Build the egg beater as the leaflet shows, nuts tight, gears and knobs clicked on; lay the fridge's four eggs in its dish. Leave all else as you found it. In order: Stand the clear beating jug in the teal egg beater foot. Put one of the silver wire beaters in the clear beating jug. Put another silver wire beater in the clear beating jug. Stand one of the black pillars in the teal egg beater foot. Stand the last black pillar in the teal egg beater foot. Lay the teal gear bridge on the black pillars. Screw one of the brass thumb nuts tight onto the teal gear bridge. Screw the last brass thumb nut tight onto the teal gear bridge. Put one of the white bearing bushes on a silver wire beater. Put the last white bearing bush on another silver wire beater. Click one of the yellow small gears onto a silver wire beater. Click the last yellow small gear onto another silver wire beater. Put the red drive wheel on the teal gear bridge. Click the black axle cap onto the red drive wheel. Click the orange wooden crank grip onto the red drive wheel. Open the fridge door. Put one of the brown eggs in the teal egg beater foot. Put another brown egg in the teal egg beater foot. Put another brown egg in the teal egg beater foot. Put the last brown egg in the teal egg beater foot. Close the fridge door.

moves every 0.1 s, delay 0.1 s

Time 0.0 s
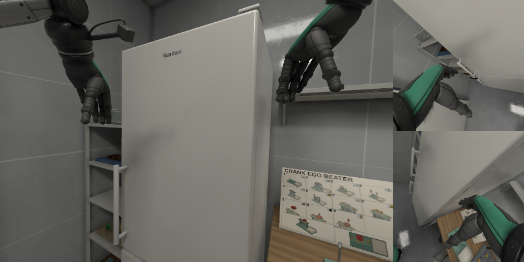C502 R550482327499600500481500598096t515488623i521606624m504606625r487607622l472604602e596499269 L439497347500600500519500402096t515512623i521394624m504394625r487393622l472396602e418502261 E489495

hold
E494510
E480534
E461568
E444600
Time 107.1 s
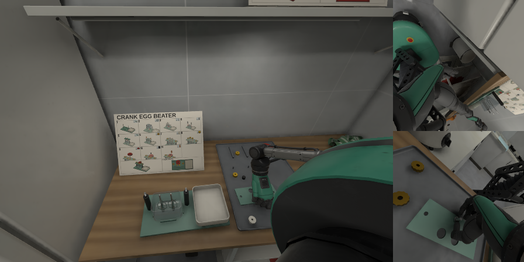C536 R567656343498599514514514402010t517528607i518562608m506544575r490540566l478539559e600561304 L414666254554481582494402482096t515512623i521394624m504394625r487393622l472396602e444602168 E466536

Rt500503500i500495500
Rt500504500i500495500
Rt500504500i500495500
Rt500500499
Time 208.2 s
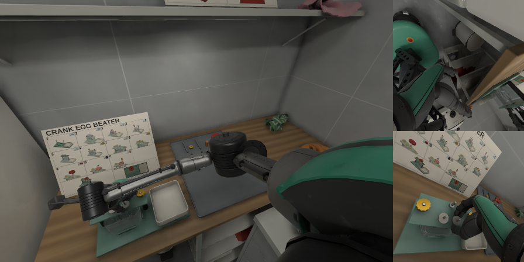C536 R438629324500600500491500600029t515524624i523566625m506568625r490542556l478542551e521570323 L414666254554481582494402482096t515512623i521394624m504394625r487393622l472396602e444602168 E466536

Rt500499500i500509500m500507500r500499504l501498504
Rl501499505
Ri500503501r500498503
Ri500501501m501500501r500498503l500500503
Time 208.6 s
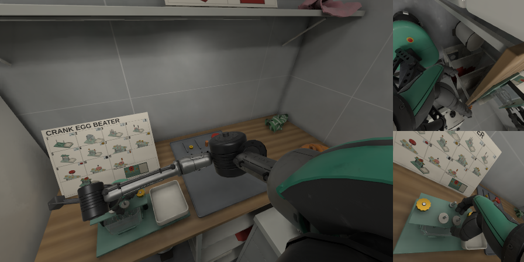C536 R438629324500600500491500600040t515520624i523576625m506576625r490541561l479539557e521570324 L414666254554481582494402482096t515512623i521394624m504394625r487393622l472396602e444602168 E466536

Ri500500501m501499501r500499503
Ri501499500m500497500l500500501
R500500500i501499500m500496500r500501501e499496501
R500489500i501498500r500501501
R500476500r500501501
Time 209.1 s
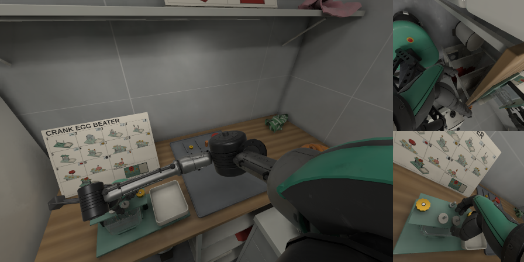C536 R438629324500600500491500600038t515521624i524575625m506573625r490540565l479539559e521569324 L414666254554481582494402482096t515512623i521394624m504394625r487393622l472396602e444602168 E466536

R503467503500498500500i500498500r500500501
R509466507500495500500
R523475517500492500500
R536486527500490500500e548484517
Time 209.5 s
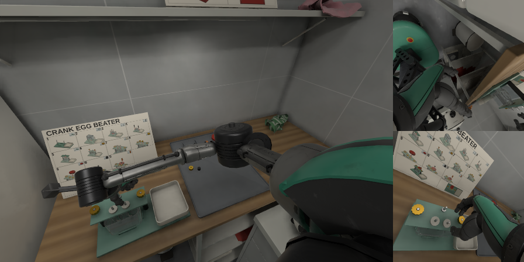C536 R440616326499600500486500599037t515521624i524573625m507572625r490540566l479539559e524565327 L415666254554481582494402481096t515512623i521394624m504394625r487393622l472396602e444602168 E466536

R545493533500489499500e559482515
R546493534500488500500
R545492533500488500500
R544492532500489500500
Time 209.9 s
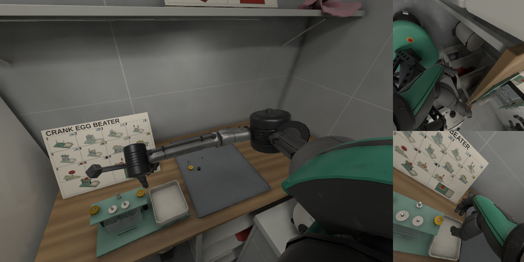C536 R458613339499600500470499596036t515521624i524573625m507572625r490540566l479539559e546558332 L414666253554481582494402482096t515512623i521394624m504394625r487393622l472396602e444602168 E466536

R544493532499489499500
R545493533499489500500
R545493533500489500500
R545493533500489500500
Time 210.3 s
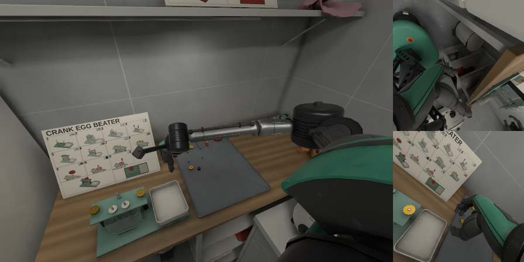C536 R474610351500600500457500590036t515521624i524573625m507572625r490540566l479539559e571552329 L414666254554481582494402482096t515512623i521394624m504394625r487393622l472396602e444602168 E466536

R545493533500488500500
R545493534500488500500
R544493533500489500500
R543492532500489500500
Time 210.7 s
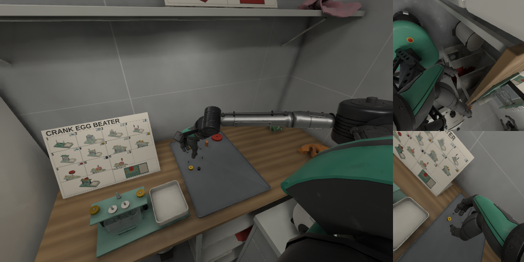C536 R495607367500600500441500581036t515521624i524573625m507572625r490540566l479539559e588545321 L414666254554481582494402482096t515512623i521394624m504394625r487393622l472396602e444602168 E466536

R540493530500490500500
R534495525500491500500
R520497515
hold
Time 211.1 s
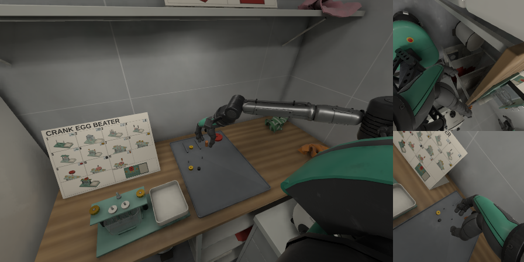C536 R510605378499600500431500572036t515521624i524573625m507572625r490540566l479539559e596541314 L414666254554481582494402482096t515512623i521394624m504394625r487393622l472396602e444602168 E466536

R500500500
hold
hold
hold
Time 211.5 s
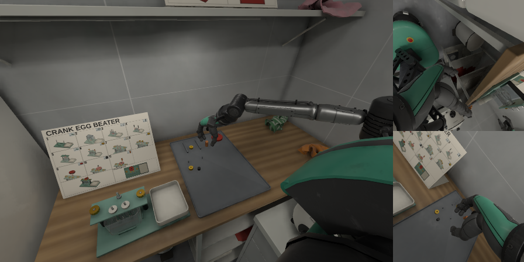C536 R511604379500600500431500572036t515521624i524573625m507572625r490540566l479539559e597541314 L414666254554481582494402482096t515512623i521394624m504394625r487393622l472396602e444602168 E466536

B503500505
B511498518
B520497532
B523497538
B519498531
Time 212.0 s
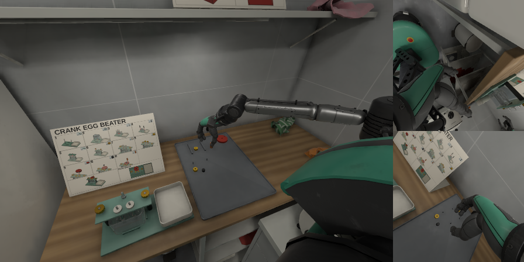C536 R511604379499600500431499572036t515521624i524573625m507572625r490540566l479539559e596541316 L414666254554481582494402481096t515512623i521394624m504394625r487393622l472396602e443602170 E466536

hold
hold
hold
hold
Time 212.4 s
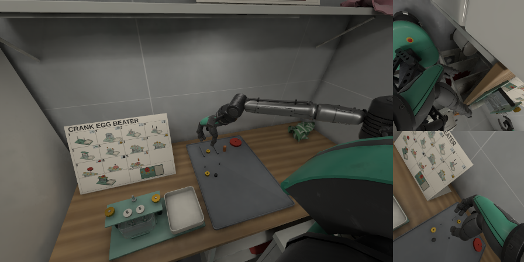C536 R511606378500600499431501572036t515521624i524573625m507572625r490540566l479539559e598541311 L415667252554482582494402482096t515512623i521394624m504394625r487393622l472396602e446602165 E466536

hold
hold
hold
hold
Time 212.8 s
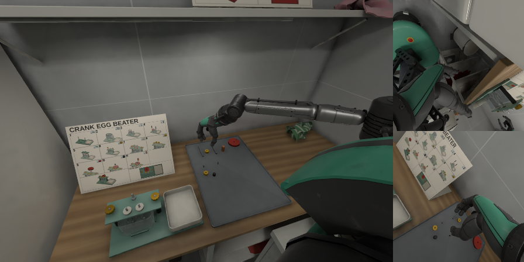C536 R511604379499600500431500572036t515521624i524573625m507572625r490540566l479539559e596541315 L414666254554481582494402481096t515512623i521394624m504394625r487393622l472396602e444602169 E466536

hold
hold
hold
R500502501 L500502501
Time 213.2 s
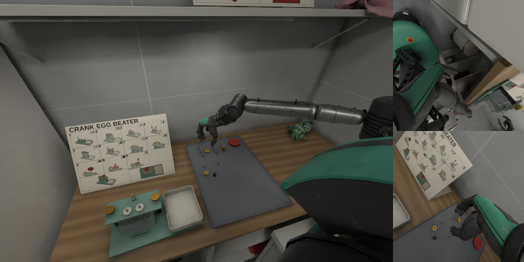C536 R511604379500600500431500572036t515521624i524573625m507572625r490540566l479539559e597541314 L414666254554481582494402482096t515512623i521394624m504394625r487393622l472396602e444602168 E466536

R499508501e500509500 L500507501e501507501
R500515501e500518500 L500514500e502515501
R500522499e500525500 L500521499e502522501
R500524500e500526500 L500525499e501525503
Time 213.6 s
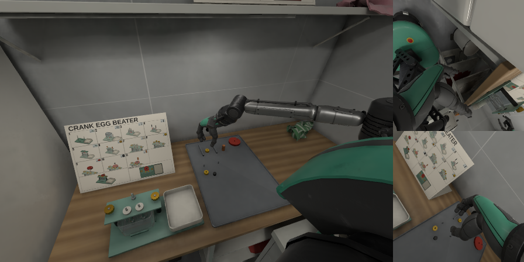C536 R511606378500600500431500572036t515521624i524573625m507572625r490540566l479539559e597542313 L415667253554481582494402482096t515512623i521394624m504394625r487393622l472396602e445602169 E466536

R500526500e500525501 L500527500e500525504
R500524500e500524501 L500524500e501523502
R500521500e500522500 L500521500e501522500
R500520500e500522501 L500520500e501521499
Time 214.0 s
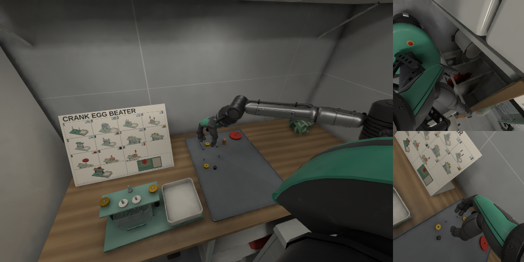C536 R512607377500600500431500572036t515521624i524573625m507572625r490540566l479539559e598543313 L415668252554481582494402482096t515512623i521394624m504394625r487393622l472396602e445604169 E466536

R500520500e500522501 L500520500e501522500
R500522500e500522501 L500521500e501522501
R500521500e500521501 L500521500e501521500
R500521500e500521501 L500521500e501521501
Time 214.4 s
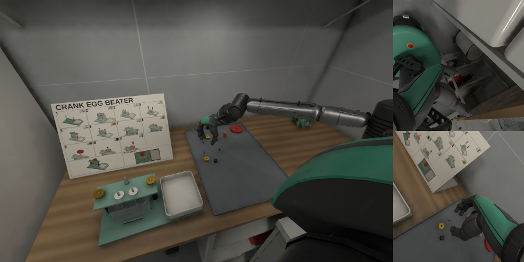C538 R513606376500600500431500572036t515521624i524573625m507572625r490540566l479539559e599542311 L417667250554481582494402482096t515512623i521394624m504394625r487393622l472396602e447602167 E466536

R500520500e500520501 L500520500e501521500
R500520500e500519501 L500520500e501521501
R500516500e500518501 L500517500e501520500
R500511500e501515500 L500512501e502518498
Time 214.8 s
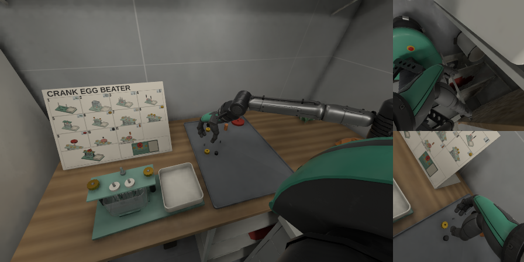C539 R515605373500600500431500572036t515521624i524573625m507572625r490540566l479539559e601540309 L418666248555481582494402482096t515512623i521394624m504394625r487393622l472396602e449601165 E466536

Le502510498
R500500500 L499501500
hold
hold
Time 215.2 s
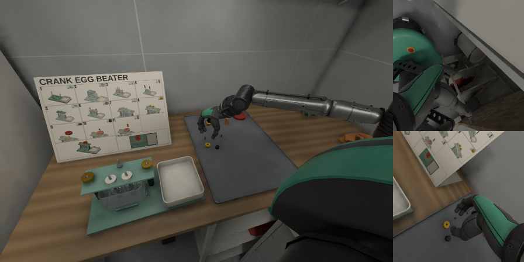C540 R516601372500600500431500572036t515521624i524573625m507572625r490540566l479539559e602538307 L419663247555481582494402482096t515512623i521394624m504394625r487393622l472396602e451600163 E466536

hold
R501509499
R501518498
R501526497500499499500
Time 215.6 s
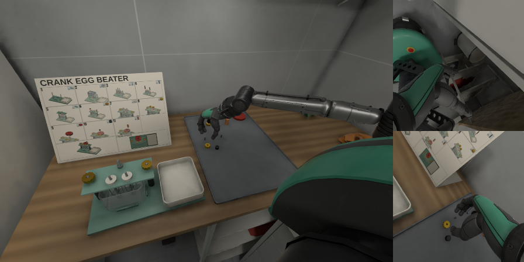C539 R516603372499600500431500572036t515521624i524573625m507572625r490540566l479539559e602538307 L419664247555481582494402482096t515512623i521394624m504394625r487393622l472396602e450600163 E466536

R501528497
R501527498
R501523499t500502500i499497500m500497500
R500515499t500504500i499495500m500495500
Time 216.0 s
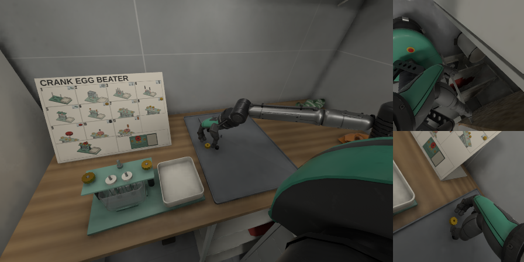C540 R517614370500600500430501572036t515521624i524573625m507572625r490540566l479539559e601542308 L419664247555481582494402482096t515512623i521394624m504394625r487393622l472396602e450600163 E466536

R500507500i500495500m500495500
Rt500504500i500495500m500495500
R501504499t500503500i500495500m500495500
R501505499t500503500i500494500m500495500
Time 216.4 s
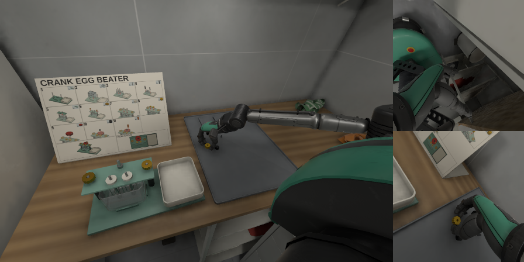C539 R516617371500600500430500572028t515525624i524569626m507566625r490540566l479539559e601543309 L419664247555481582494402482096t515512623i521394624m504394625r487393622l472396602e450600164 E466536

R502506499t500503500i500494500m500495500
Rt500504501i500493500m500495500
R502506498t500501500i500492499m500494500
Rt500499500i500491499m500500499
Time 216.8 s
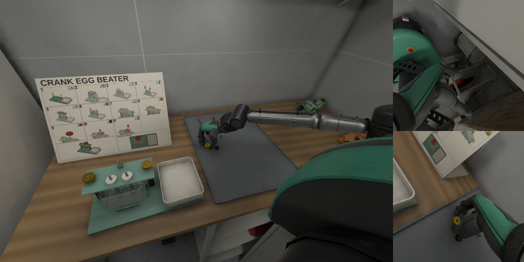C539 R516617371499600501430499572020t515527625i524565626m507561626r490540566l479539559e601543309 L419664247555481582494402482096t515512623i521394624m504394625r487393622l472396602e450600164 E466536

Ri500493499
R502504499
R502493498t500509498i499497498m499494498r500500499
R500480497499498499500t501518495i498494497m499491497r500500497l500501498
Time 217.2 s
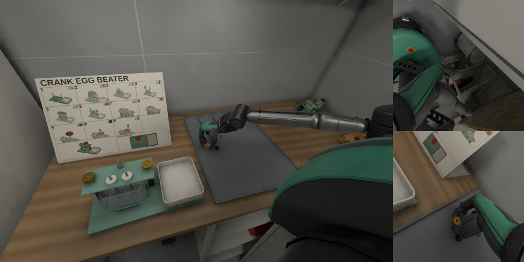C539 R516617371500600501430499572017t515527624i524558626m507561625r490540566l479539559e601543309 L419664247554481582494402482096t515512623i521394624m504394625r487393622l472396602e450600164 E466536

R491467493500496500500t502521494i498493497m499490497l501500497
R480464485500493500500t502519494r500500497l501501497
R470470475500492500500m500490496r500500497l501501498
R462477469500492500500i498491497r500500497l500500498 L500500500
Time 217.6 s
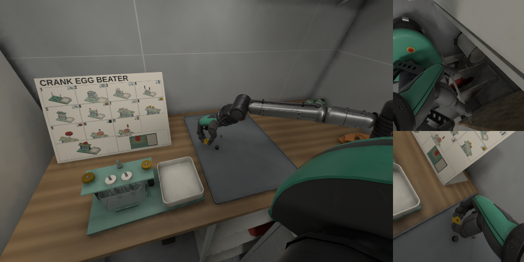C540 R514608368500600500428500569014t515530624i524557625m506560625r490540563l479539557e601540308 L419664247555481582494402482096t515512623i521394624m504394625r487393622l472396602e450600163 E466536

R458482467500492500500m500489495r500500497l500500498
R458483466499492500500t501519493i498490496m499488494r500500497l500500498
R458483466499492500500l500501498
R457483466500492500500t501519494r500501498l500501498
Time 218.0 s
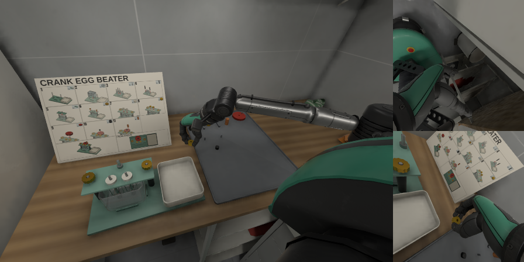C539 R498598356500600500420500560013t516530624i524558625m506560626r491540560l479540554e597547312 L419664247555481582494402482096t515512623i521394624m504394625r487393622l472396602e450600163 E466536

R457483466500492501500i498491497l500501498e469522518
R458483466500492501500e465519518
R458483466500492500500r499501499l500501499e460518518
R458483466500492500500
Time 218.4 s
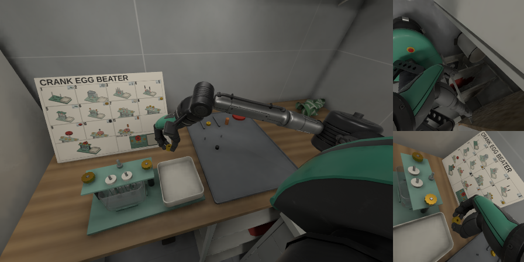C540 R479590339500600500413500549013t516530624i524557625m505559625r491541557l478541551e584556319 L419664247555481582494402482096t515512623i521394624m504394625r487393622l472396602e451600163 E466536

R458483466499492500500
R458483466499492500500t500520494r500502499
R458483466500492500500
R459485466500492501500
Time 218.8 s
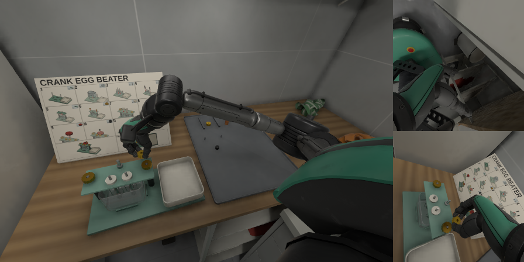C540 R464584327500600500408501540013t516530624i524557625m505559625r490541556l478542551e564562326 L419664247554481582494402482096t515512623i521394624m504394625r487393622l472396602e450600163 E466536

R464493471500493501500
R472502477500494501500
R485511487500496500500
R495514496
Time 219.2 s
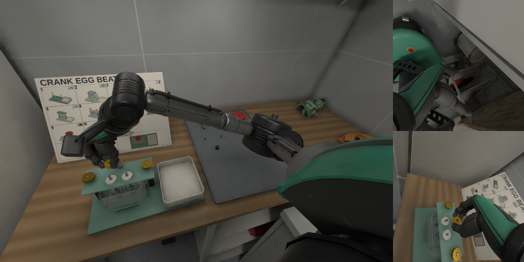C539 R447580313500600500404500529013t515530624i524557625m505559625r490543556l478542551e546564327 L419664247554481582494402482096t515512623i521394624m504394625r487393622l472396602e451600163 E466536

R500511500
hold
hold
hold
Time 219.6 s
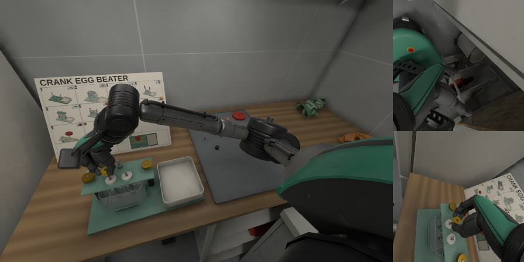C540 R445584312500600500404500527013t515530624i524557625m505559625r490543556l478542551e545566326 L419664247555481582494402482096t515512623i521394624m504394625r487393622l472396602e450600163 E466536

hold
R503501497
R505502495
R504502495
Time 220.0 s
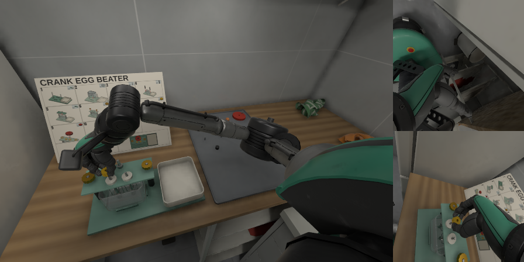C540 R445584311500600500404500527013t515530624i524557625m505559625r490543556l478542551e546566326 L419664247555481582494402482096t515512623i521394624m504394625r487393622l472396602e451600163 E466536

R503502496
R501504499
R499505502
R499505502
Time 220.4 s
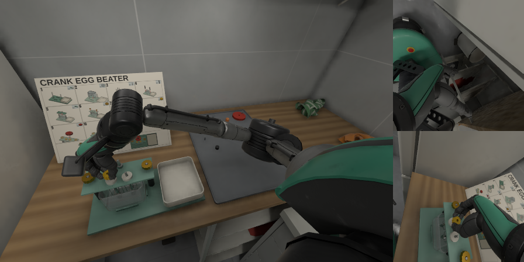C540 R447586310500600500404500528013t515530624i524557625m505559625r490543556l478542551e547567326 L419664247555481582494402482096t515512623i521394624m504394625r487393622l472396602e451600163 E466536

R500504500
R500502500
hold
R500500500t499520493
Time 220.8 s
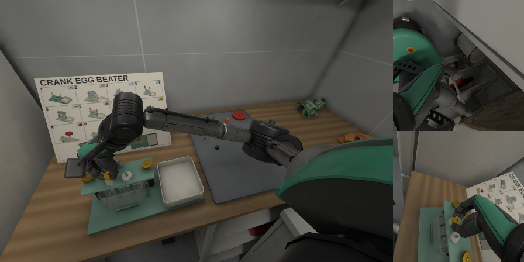C540 R446587310500600500404500528013t515530624i524557625m505559625r490543556l478542551e547568326 L419664247555481582494402482096t515512623i521394624m504394625r487393622l472396602e450600163 E466536

hold
Rt501525490i497489495m500485492
R500502500t505541479i496481491m500478487r500500501l501499501
R500505499t504538481i496482491m500479488l500500501
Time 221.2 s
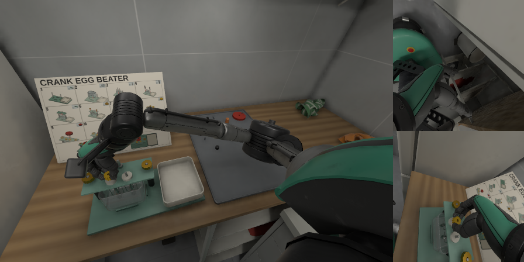C540 R446587310500600500404500527012t514530624i524556625m505559625r490543556l478542551e547568326 L419664247555481582494402482096t515512623i521394624m504394625r487393622l472396602e450600163 E466536

R500505499t501513496i498495498m501492497r499500500l500501500
R500503500t500498501i499503501m501500500r500500499l500501499
R500502500t501497501i501503501m500501500
R501502500t500497500i500503500m500501499
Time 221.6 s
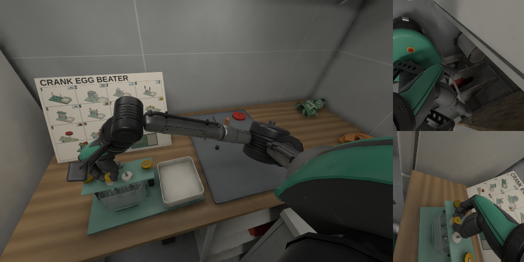C540 R446589310500600500404500527015t514529624i524556625m505561626r490543556l478543551e548568325 L419664247555481582494402482096t515512623i521394624m504394625r487393622l472396602e450600163 E466536

R501501500t500498499i500503500m500502499
R500498500t500496500i500507500m500505500r500500501l500499501
R500492500t501497500i500508500m501505500r500497503l501497503e498494503
R500487500t501503500i500498500m501498500r500497510l501497509
